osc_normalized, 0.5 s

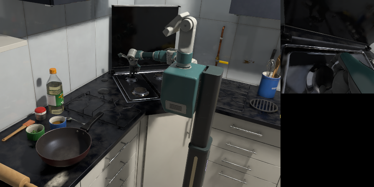R 594 -562 933, 6 9 -99, 13 -99 -8, 36, tips 16 12 115, 15 80 115, 6 45 62, -10 44 56, -22 41 51. Base. Camera -250 1185 1751, 36 -82 -45, -90 -42 6

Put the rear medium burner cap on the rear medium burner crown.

[0.000, 0.000, 0.000, 0.000, 0.000, 0.000, 0.09, -0.001, -0.045, 0.045, -0.001, 0.062, 0.057, 0.000, -0.006, 0.035, 0.002, -0.009, 0.034, 0.003, -0.006, 0.022, 0.000, 0.000, 0.000]
